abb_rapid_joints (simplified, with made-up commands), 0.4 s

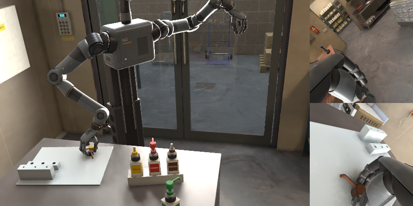R joints -31 54 -36 113 -3 -84 145, 222 -418 901, 0 0 -100, -10 -100 0, 29, tips 17 23 123, 25 68 125, 6 68 125, -13 41 67. L joints -25 81 54 118 74 -91 37, 426 538 1431, 0 0 -100, -90 -44 0, 5, tips 17 -36 124, 24 -57 125, 6 -57 125, -13 -40 67. Torso joints 906. Base. Camera 1709 -929 1906, -76 49 -43, 57 82 -7
T_ROB_R: MoveAbsJ [-30.6,54.4,-36.2,113.4,-3.5,-84.0,144.7], v10, fine, tool0;
T_ROB_R: g_MoveTo 29.0;
T_ROB_R: Set_thumb [17.2,22.5,123.3];
T_ROB_R: Set_index [25.5,68.4,124.5];
T_ROB_R: Set_middle [5.6,67.6,124.6];
T_ROB_R: Set_ring [-13.1,40.5,66.8];
T_ROB_L: MoveAbsJ [-25.3,80.7,54.1,118.3,73.9,-91.0,36.7], v10, fine, tool0;
T_ROB_L: g_MoveTo 4.8;
T_ROB_L: Set_thumb [17.1,-36.0,123.6];
T_ROB_L: Set_index [24.4,-57.4,124.9];
T_ROB_L: Set_middle [5.6,-57.3,124.7];
T_ROB_L: Set_ring [-13.1,-40.3,66.7];
Set_torso [906.4];
Set_base [0.0,0.0,0.0];

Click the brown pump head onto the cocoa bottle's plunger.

T_ROB_R: g_MoveTo 10.1;
T_ROB_R: Set_thumb [17.2,24.7,123.3];
T_ROB_R: Set_index [25.4,62.4,124.5];
T_ROB_R: Set_middle [5.6,63.7,124.3];
T_ROB_R: Set_ring [-13.2,40.5,66.9];
T_ROB_L: g_MoveTo 4.9;
T_ROB_L: Set_thumb [17.2,-36.0,123.6];
T_ROB_L: Set_index [24.4,-56.9,124.8];
T_ROB_L: Set_middle [5.6,-57.7,124.9];
T_ROB_L: Set_ring [-13.1,-40.6,67.0];
